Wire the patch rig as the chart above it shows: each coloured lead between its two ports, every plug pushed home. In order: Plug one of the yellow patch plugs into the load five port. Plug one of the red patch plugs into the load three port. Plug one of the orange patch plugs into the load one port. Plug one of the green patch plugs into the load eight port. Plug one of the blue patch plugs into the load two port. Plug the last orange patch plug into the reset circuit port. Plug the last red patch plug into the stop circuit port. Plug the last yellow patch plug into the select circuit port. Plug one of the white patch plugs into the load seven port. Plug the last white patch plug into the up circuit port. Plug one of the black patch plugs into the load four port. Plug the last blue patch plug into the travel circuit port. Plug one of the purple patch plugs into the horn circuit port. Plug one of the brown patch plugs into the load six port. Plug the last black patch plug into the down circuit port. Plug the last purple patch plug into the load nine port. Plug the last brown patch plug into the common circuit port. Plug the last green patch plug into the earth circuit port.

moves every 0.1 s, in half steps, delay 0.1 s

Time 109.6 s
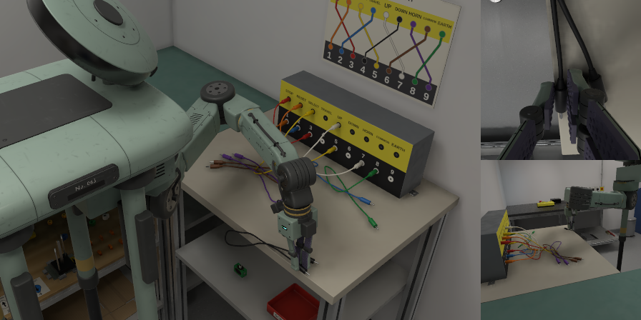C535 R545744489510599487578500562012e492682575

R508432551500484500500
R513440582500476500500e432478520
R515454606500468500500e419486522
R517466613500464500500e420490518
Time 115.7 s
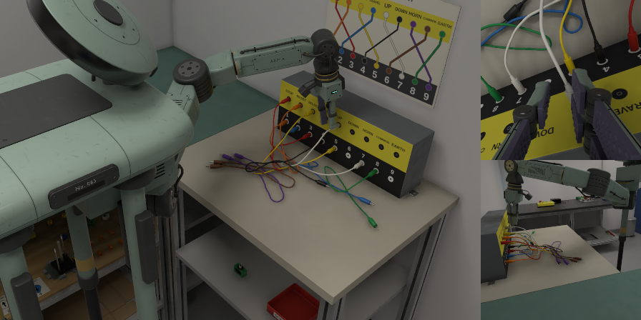C535 R575706593520598505475500597021e475668577

R564530397499570504500e559520488
R560544402499568502500e559528488
R557556405499566502500e561536487
R555566411499560502500e560538484
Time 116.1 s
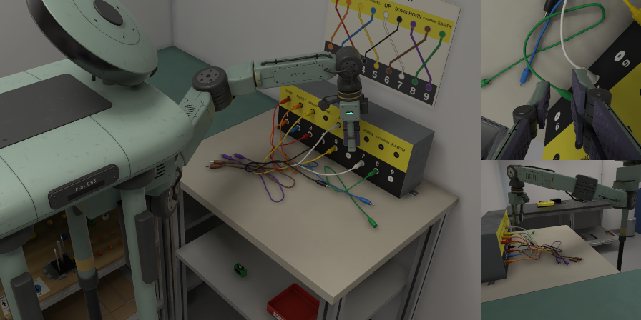C535 R590715569517598494531500595021e492675574

R550566420500550500500e554536484
R540560435500538500500
R527546456500524500500
R514526477500512500500
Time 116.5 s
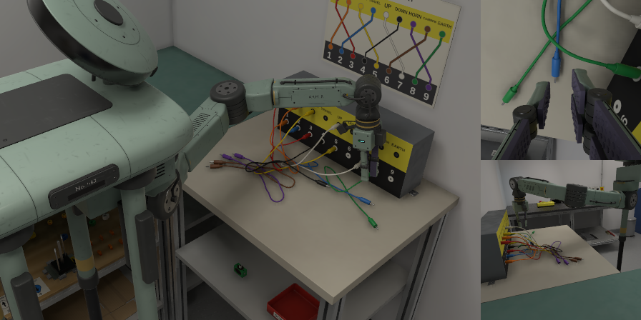C535 R598727555513599490557501582021e501681570

R504510493
hold
hold
R501526498506502506500
R503552497512502515500
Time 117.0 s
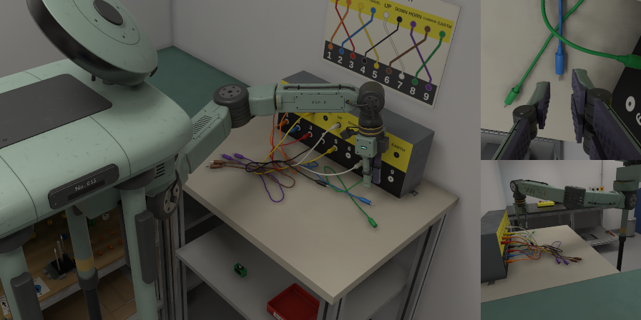C535 R599728555513599490558500582021e502682570

R504564495512502515500e535512482
R503558497509502511500e523514487
R500544500e510514495
R500530500e504510499
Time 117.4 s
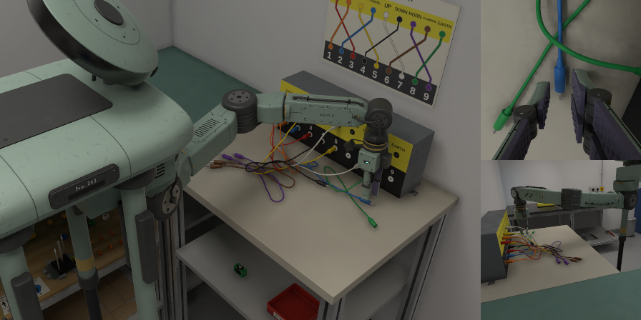C535 R600741554503600498559500580021e508686567

R499516502
R497508501
R490504505
R484502511
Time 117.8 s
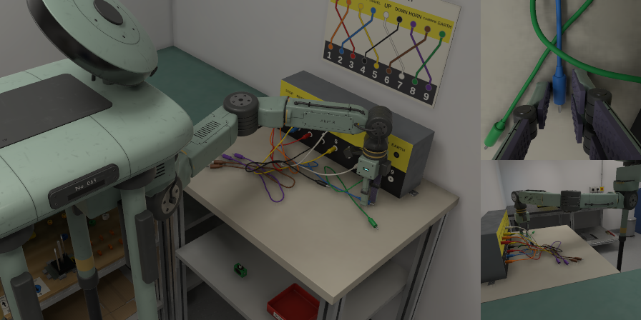C535 R599744554503600498559500580021e508686567

R486502510
hold
R500502500
R500502500500500500490
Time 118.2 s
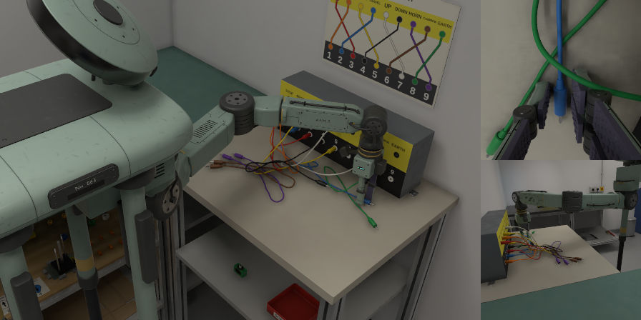C535 R597745556504600498559499580021e505687569

R500502500500500500490
R500502500500500500490
R500502500500500500484
hold
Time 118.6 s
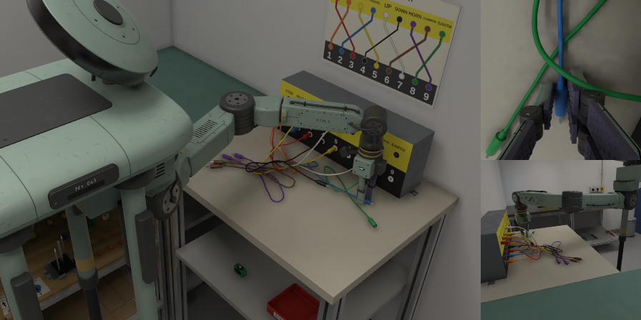C535 R597745556504600498559499580012e505687569

hold
hold
hold
R497472497500496500500
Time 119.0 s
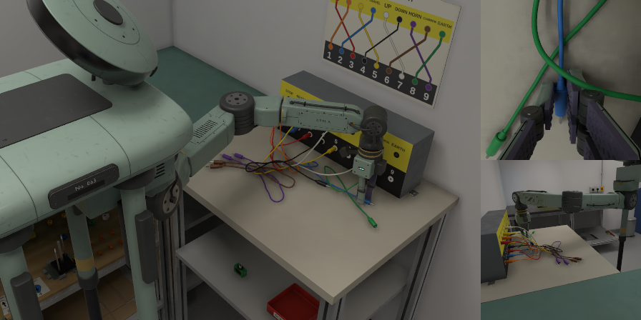C535 R597745556504600498559499580011e505687569

R487446487500490500500
R459450465500478500500e470468513
R428474449499466502500e448474525
R417460470497454501500e429468529
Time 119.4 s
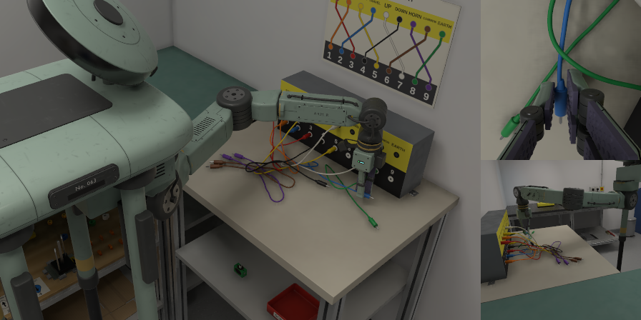C535 R591737551504600499550499587011e499681572

R422428506498448499500e429456523
R431414543497442501500e429450517
R439418562497440501500e433454512
R446424579497436501500e439458507
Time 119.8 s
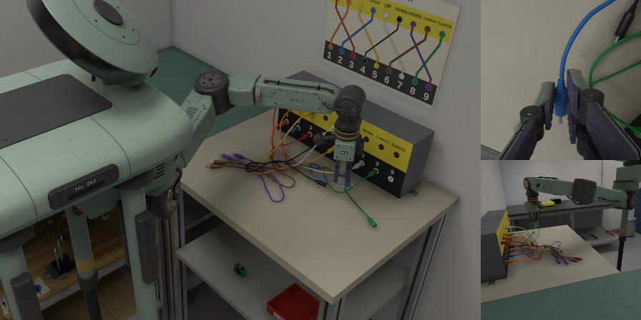C535 R577725552505600500519499598011e487674575

R447428590500434500500e440460503
R450440599500436500500e445464501
R455452603500440500500e454472499
R460470609500444500500e466480499
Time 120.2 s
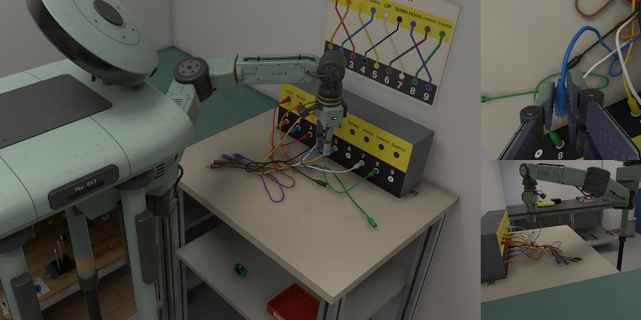C535 R566710570506600501474500596011e474666577

R468488616502446501500
R488508614502454501500
R507522608502464501500
R525528584502478501500
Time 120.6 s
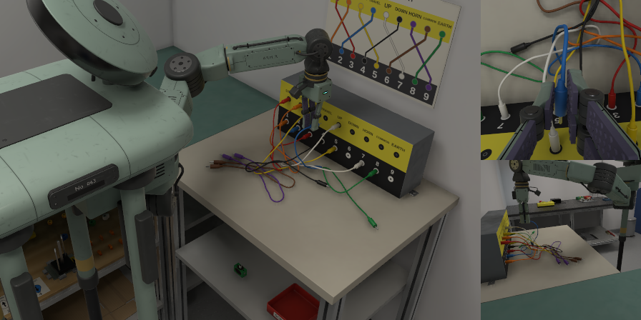C535 R560707596504600502437501577011e472666577

R532526557
R525516527e527504494
hold
hold
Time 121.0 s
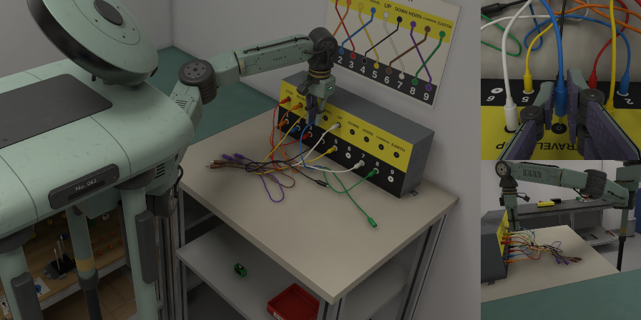C535 R565712607504600503431500573011e479668576

hold
hold
hold
hold
R503502499
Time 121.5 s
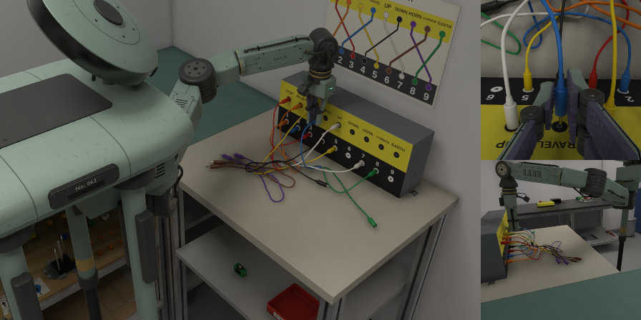C535 R565711607504600504432500573011e479668576

hold
hold
hold
R503502505506500494500
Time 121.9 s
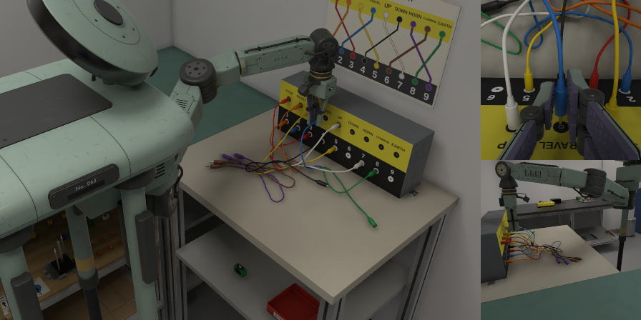C535 R566712606504600504432500573011e479668576

R508504509510500489500
R507506511508500490500
R508506509
R506504506
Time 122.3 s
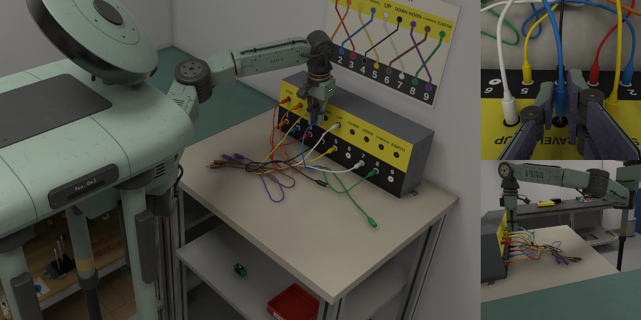C535 R567713608510599508432501573011e476668577

R508502509
R511502510
R510498509
R504498506
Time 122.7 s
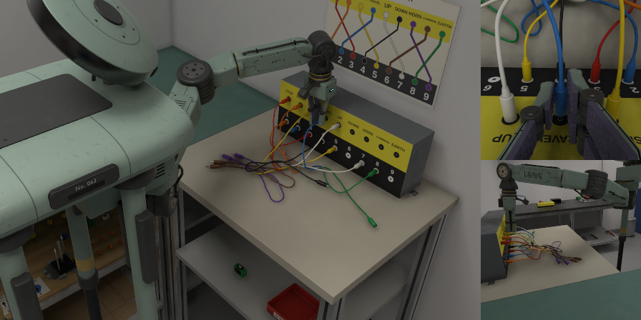C535 R568713609509599508432501573011e477669577

hold
hold
R508498507
R511498512
R514500515
